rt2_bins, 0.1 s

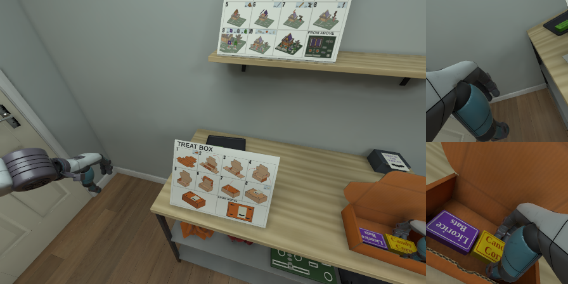R 336 -695 30, 0 0 -100, 93 -36 0, 51, tips 21 21 154, 30 91 155, 6 94 154. L 532 423 177, 6 0 -100, -100 0 -6, 60, tips 21 -18 153, 30 -98 154, 6 -98 154. Base. Camera 128 -2 707, 76 -1 -65, -1 -100 0

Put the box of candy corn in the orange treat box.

0 128 129 127 128 128 128 178 128 128 128 128 128 128 128 128 128 128 128 128 128 128 128 125 128 128 128 128 128 128 128 128 128 128 128 128
